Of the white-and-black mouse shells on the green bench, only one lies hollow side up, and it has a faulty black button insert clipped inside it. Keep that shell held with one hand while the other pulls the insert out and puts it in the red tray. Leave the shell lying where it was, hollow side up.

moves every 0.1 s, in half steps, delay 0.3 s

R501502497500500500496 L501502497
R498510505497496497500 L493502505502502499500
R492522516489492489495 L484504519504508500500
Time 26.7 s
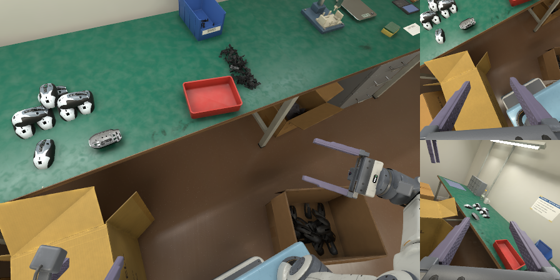C562 R568622304406507533527458587080e580595230 L458622249496590543600502504080e519597186

R485538532482486483500 L467506541506514500500
R479548543476482478495 L455510564509522501500
R473556550474482474500 L444516579513526499500
R470560553475482469494 L439522590514528498500
R464564556477482466500 L436526593515528500500
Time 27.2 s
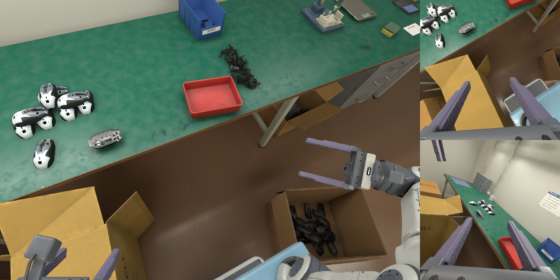C562 R565627309405518524517465592066e585595234 L453623256500589546600502496080e513596190

R459568558479482465494 L439532594515528500500
R450570562483484464500 L441536593515528500500
R442572565487484462494 L443542594515526500500
R434572566491486463500 L445548594515524500500
R428572566496486463494 L449552592515522500500
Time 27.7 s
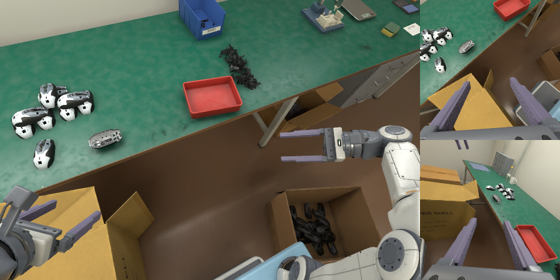C562 R556641322410544505496480598054e591596249 L440629277511583554597503475080e493596202

R421568565500488463500 L452556589517522500500
R415566563503490466494 L456562589517522500500
R409560559509490468500 L459566586517520500500
R403556553512490471495 L463570584515518500500
R398552546514492475500 L467574583516516502500
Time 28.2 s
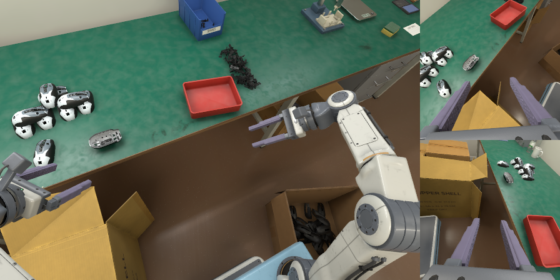C562 R540656337427568494481488597036e587600266 L428640298522577560591506458080e475603215

R394548541514492477496 L470580581516516502500
R390542536518492480500 L473584578518516501500
R385538532519492484495 L476586574515514500500
R382534522521492487500 L479590571515514500500
R381532516521492489496 L485592569516512502500
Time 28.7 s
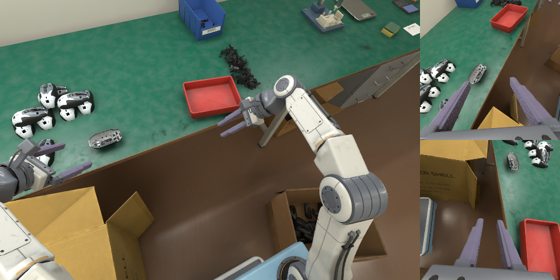C562 R517668348442582496471484594027e575607278 L421657317531570565584512447080e461615228

R378530509520492492500 L490596565516512502500
R378528502521492494496 L493598561516510502500
R381528494520492496500 L497598555513510501500
R386526490521492498500 L499594550513508501500
R405520489517494500500 L502578538512508502500
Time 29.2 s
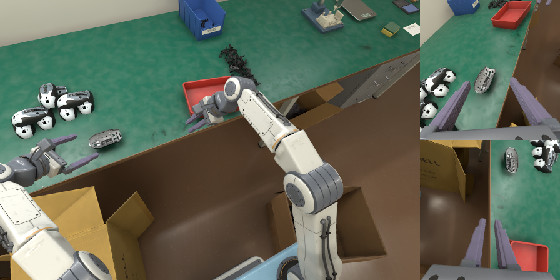C562 R490675352450586506463473589014e560614283 L417677333537562569578519441080e451632239

R427516491513496499500 L502560527509506501500
R456508492508498499500 L504536516
L504518505503500501500
R496502495 L506506498
hold
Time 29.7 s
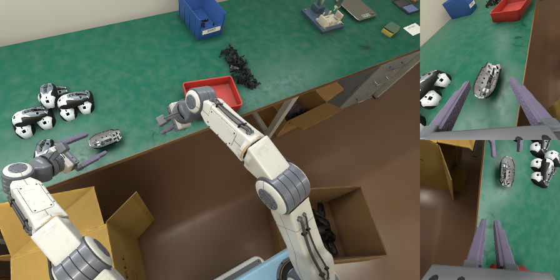C562 R471679351451586513459464584014e550620283 L416692342541557571575524438080e446645245

hold
hold
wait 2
R504502494 L506500493
hold
L506500493
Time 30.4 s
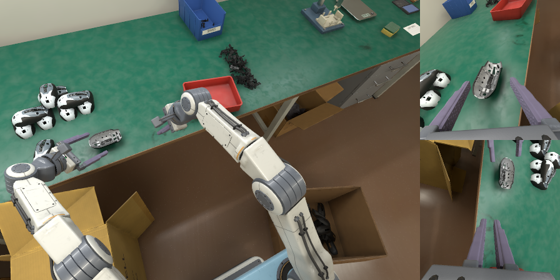C562 R469679351451586514458463583014e548621283 L416694342540557572575525438080e446647246

R503500497
hold
hold
L505506502499496498500
L504512509497492497500
L502518516494488496500
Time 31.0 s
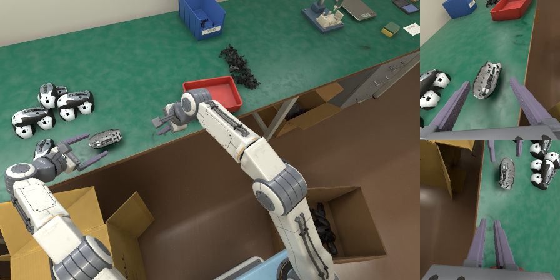C562 R469679351451586514458463583014e548621283 L416694342540557572575525438080e446647246

L502522521494488496500
L507526523
L512530525
L518530523
L521524520
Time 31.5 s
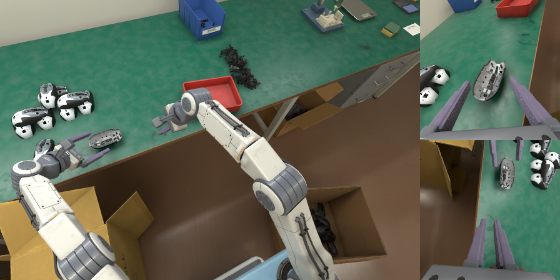C562 R469679351451586514458463583014e548621283 L416697346537558572579521443080e447649247

L522518517
L521514513
L521508504
L519504494
L517500489
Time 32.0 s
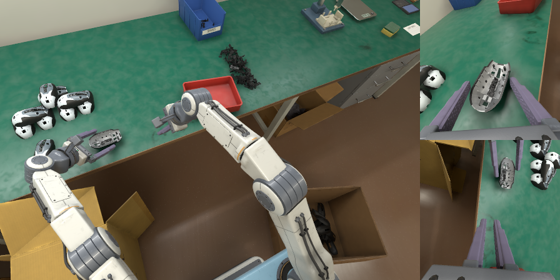C562 R469679351451586514458463583014e548621283 L419702352537559572580520443080e447656251

hold
hold
hold
hold
L504502498500498500500
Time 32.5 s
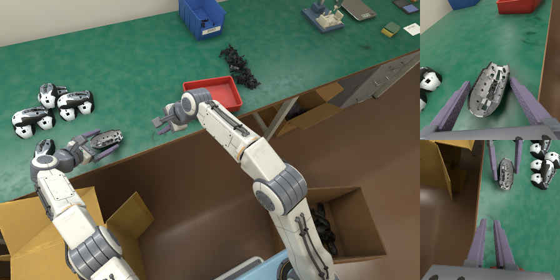C562 R469679351451586514458463583014e548621283 L421703352537558572580520443080e449653252

L502502506500496500500
L504506509497494499500
L506506510497494499500
L509506505
L511504500499498498500
L514504492498500494500
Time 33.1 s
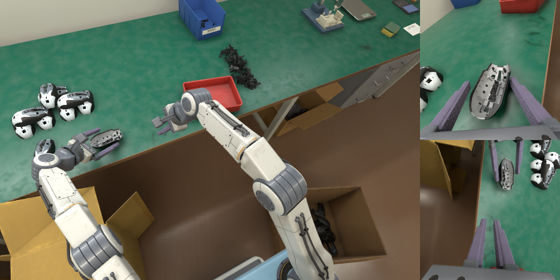C562 R469679351451586514458463583014e548621283 L421703355535559573581519445080e449656253

L518504486494500490500
L517504484
hold
hold
hold
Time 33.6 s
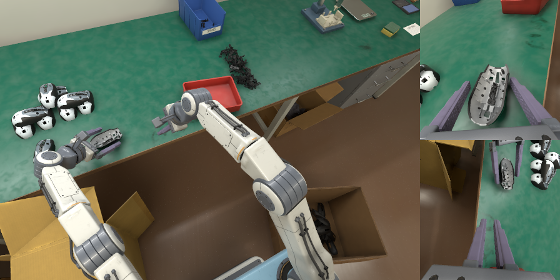C562 R469679351451586514458463583014e548621283 L422704355537560571582514445080e449658254

hold
hold
L507498486500500500496
L509496479
L509494475
L509494479
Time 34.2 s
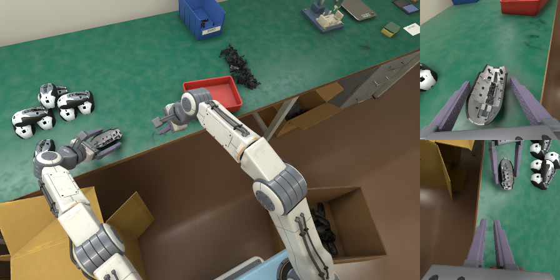C562 R469679351451586514458463583014e548621283 L422704355537560571583513445080e449657254

hold
L505500491
hold
L506500493502500499460
L506500493502500499460
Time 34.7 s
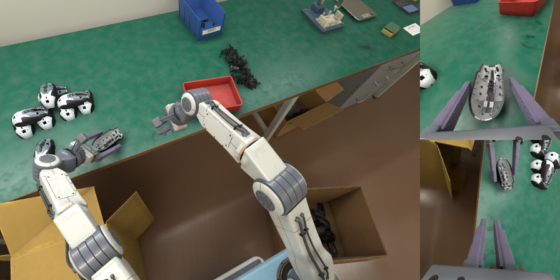C562 R469679351451586514458463583014e548621283 L423703352537560571583513445076e450651252

L506500493500500500460
L504500494500500500490
L504500494500500500490
L504500494500500500490
L504500494500500500490
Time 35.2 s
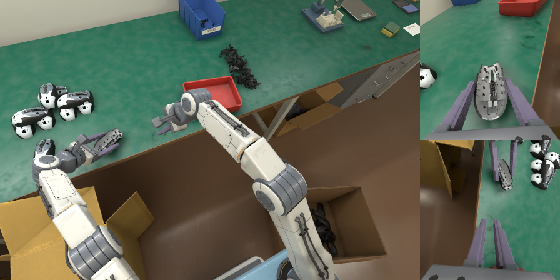C562 R469679351451586514458463583014e548621283 L423703352537560571583513445058e450651252

hold
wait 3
R501504497 L514482497503502503500
R497508499 L525464498506506509500
R494512500501498502500 L550456501510514515500
R490516502 L571464504515522522500
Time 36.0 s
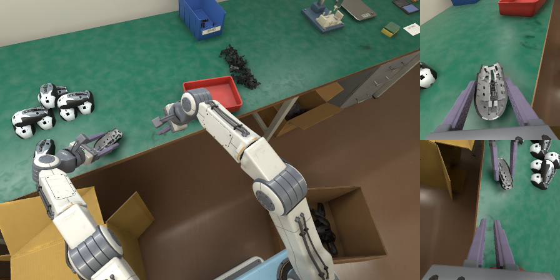C562 R469679351451586514458463583014e548621283 L423703352538560571583513445057e450651252

R488520503 L587480506519528525500
R486524503500498500500 L593490505521530526500
R484524504 L595498506521530526500
R486524503500498500500 L595500506522530528500
R488520503 L595496506520530528500
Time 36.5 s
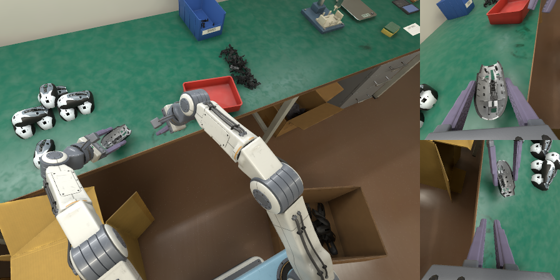C562 R467682352451586513458463583014e546623285 L435696353539558572571530437057e458638251

R490518502502498499500 L593490505519530527500
R494512500 L577482503515524522500
R496510500 L555478502512518514500
L532482500507510508500
hold
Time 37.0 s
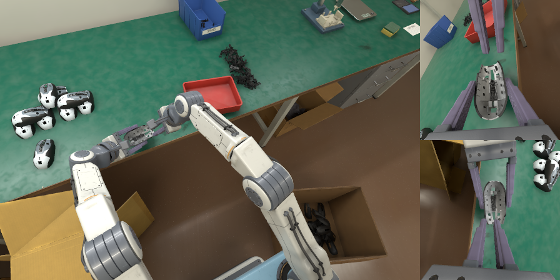C562 R464687353451586513456463582014e544628287 L456695355544555571548553430057e467629251

hold
hold
hold
R496510495
R489520494503500501500
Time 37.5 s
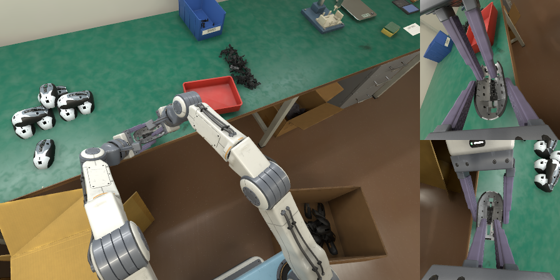C562 R463688354451586513456463582014e543629287 L461692356546554571541558429057e469628251

R485528495
R488528496
R492526501502500499500
R496522502
hold
hold
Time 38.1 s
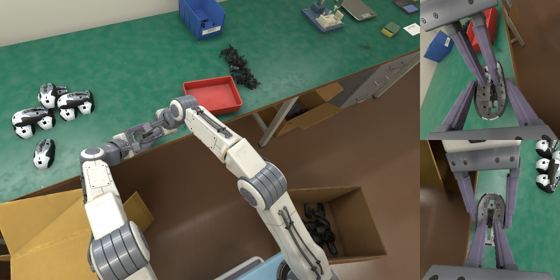C562 R460692354451586514456462581014e541631288 L461692356546554571541558429057e469628251

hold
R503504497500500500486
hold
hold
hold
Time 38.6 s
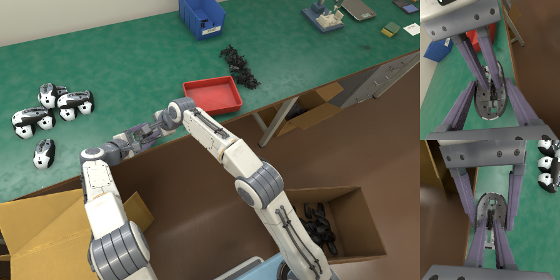C562 R460694354451586514456462581014e541632288 L461692356546554571541558429057e469628251

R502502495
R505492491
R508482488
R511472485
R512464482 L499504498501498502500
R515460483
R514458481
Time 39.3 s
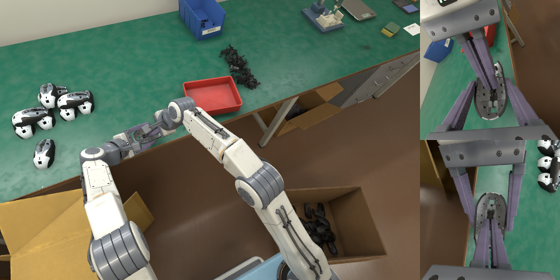C562 R460693354451586515456461581003e541631288 L462692356546554571540558429057e469628251

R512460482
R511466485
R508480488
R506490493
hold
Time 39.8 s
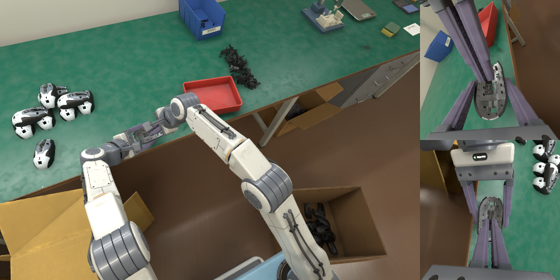C562 R462684351451586514456462581004e543626285 L461692356545554571541559430057e469627251

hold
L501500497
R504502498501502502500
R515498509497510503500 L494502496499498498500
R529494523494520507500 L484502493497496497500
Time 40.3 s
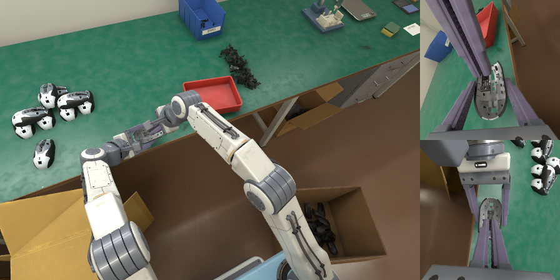C562 R463681350451586514456462581003e544624284 L461692356545554571541558430057e469627251

R544492538491530510500 L473504492496494495500
R554492547489536511500 L466504490493494494500
R561494553487538512500 L454506488493492492500
R565498558487540512500 L445508488491490489500
R569502563487540512500 L440510486491488489500
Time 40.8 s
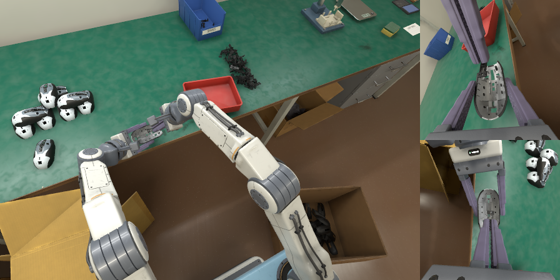C562 R467681354450585517466463586003e547623284 L459692355545554571543557430057e468628251

R573504567487540512500 L436510485488486487500
R576508570487540512500 L435510483488486487500
R580510573490540513500 L433510484488486487500
R583512576490540513500 L435510483488488487500
R587514577487540512500 L435510483488488487500
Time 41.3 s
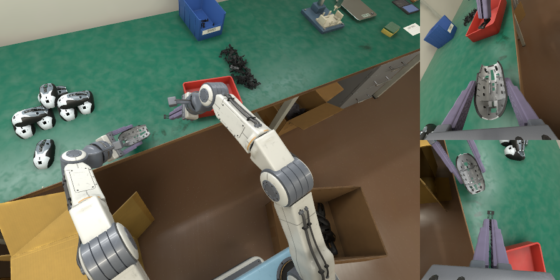C562 R482680369448582524499471596003e555622289 L445694353543556570554547430057e460635251

R586514577487540512500 L439510482490488487500
R586514577487540512500 L443512482491488489500
R584518574487540512500 L453518487493490492500
R581524571487540512500 L466524490493492494500
R575538562487540512500 L480526493
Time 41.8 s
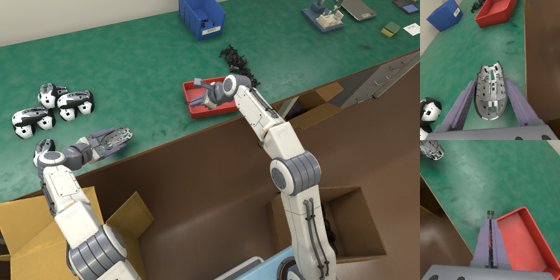C562 R501683387450580533531482593003e563626297 L430696350543558569564534432057e452645251

R566554555489540511500 L489526494
R552572542489536511500 L496522495499500498500
R538580530491532510500 L500518496
R523574514494522507500
R513556505497512503500 L506504493
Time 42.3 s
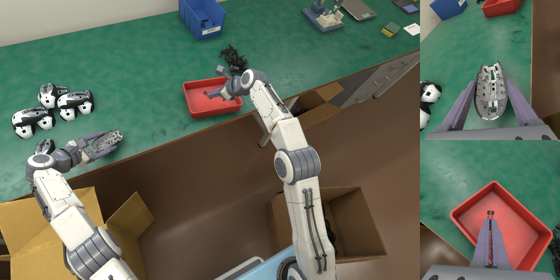C562 R517690402454579540559494580003e568635305 L423701350542559569568529433057e448655252

R506530498
R503514497
hold
hold
hold
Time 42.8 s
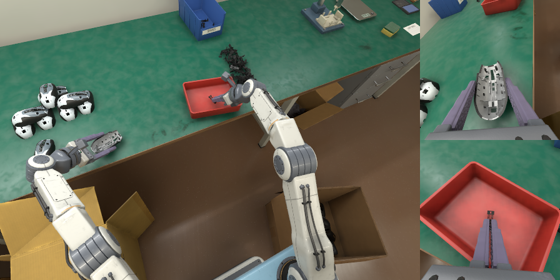C562 R521703406456579542569500573003e568638307 L422703350542559568568529433057e447658252

hold
hold
R500500494
hold
R500500494
hold
R500500496
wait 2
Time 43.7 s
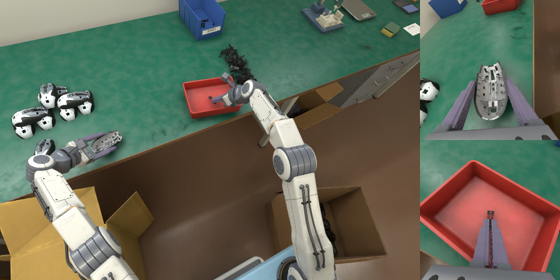C562 R520703406456579542569500573003e568638307 L422703350542559568568529433057e447658252

R502500495501500502517
hold
R502500495
hold
R502490495500500500503
R505472491503500501500
R509442490504500505507 L508500493500500500519
